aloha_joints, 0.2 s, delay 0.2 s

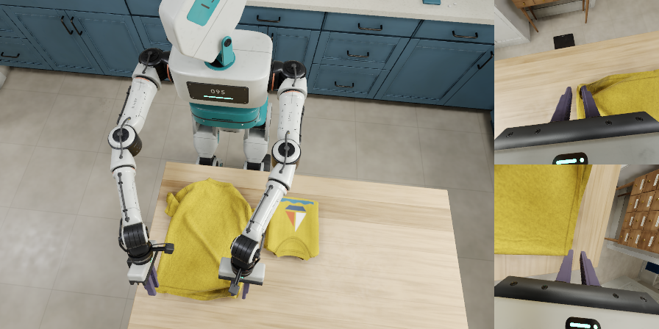R joints 90 7 -91 32 83 -61 -66, 768 -138 55, 49 7 -87, 87 2 49, 18. L joints 93 3 -94 25 87 -68 21, 752 141 68, 41 -3 -91, -3 -100 2, 24. Torso joints 315. Base. Camera 771 170 1155, -40 -5 -92, -11 99 0
[1.626, 0.060, -1.633, 0.433, 1.521, -1.193, 0.366, 0.19, 1.578, 0.129, -1.595, 0.550, 1.441, -1.067, -1.151, 0.14, 0.315, 0.000, 0.000, 0.000]

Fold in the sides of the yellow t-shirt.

[1.660, -0.017, -1.605, 0.285, 1.544, -1.291, 0.281, 0.18, 1.578, 0.130, -1.595, 0.551, 1.441, -1.067, -1.151, 0.14, 0.315, 0.000, 0.000, 0.000]
